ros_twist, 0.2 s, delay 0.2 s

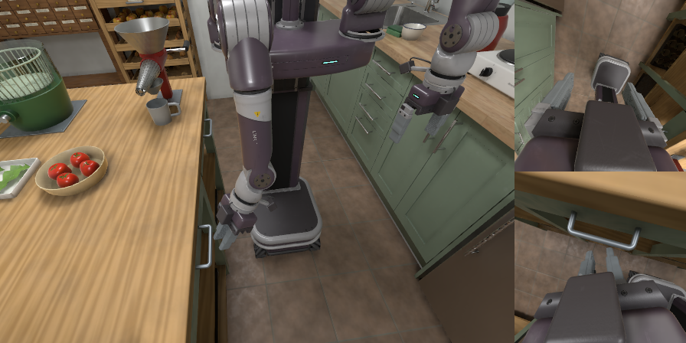R 490 -277 812, 23 -49 -84, -90 -43 0, 24. L 368 232 1004, 0 0 -100, 13 -99 0, 94. Camera 799 -201 1381, -69 6 -72, 12 99 -4

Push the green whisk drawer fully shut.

right_twist: {linear: {x: 0.000, y: 0.000, z: 0.000}, angular: {x: 0.00, y: 0.00, z: 0.00}}
right_gripper: {position: 0.024}
left_twist: {linear: {x: 0.000, y: 0.000, z: 0.000}, angular: {x: 0.00, y: 0.00, z: 0.00}}
left_gripper: {position: 0.094}
